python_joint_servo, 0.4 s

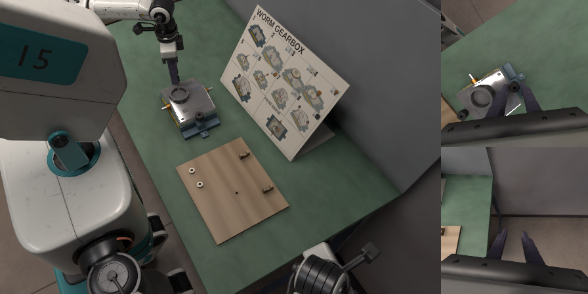R joints 85 87 -64 118 -97 87 38, 452 -432 166, 46 -6 -89, -14 -99 0, 40. L joints 112 73 -107 108 -83 92 -167, 412 378 81, 0 0 -100, 37 93 0, 36. Torso joints 337. Base. Camera 161 -445 936, 25 48 -84, 88 -48 -2
right.servo_j([1.482, 1.521, -1.120, 2.054, -1.700, 1.517, 0.664])
right.gripper.move(0.040)
left.servo_j([1.958, 1.274, -1.870, 1.890, -1.444, 1.600, -2.917])
left.gripper.move(0.036)
torso.move(0.337)
base.move(0.000, 0.000, 0.000)

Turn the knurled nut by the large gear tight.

right.servo_j([1.478, 1.524, -1.123, 2.057, -1.702, 1.510, 0.665])
left.servo_j([1.941, 1.274, -1.857, 1.894, -1.452, 1.599, -2.203])
left.gripper.move(0.038)
torso.move(0.340)
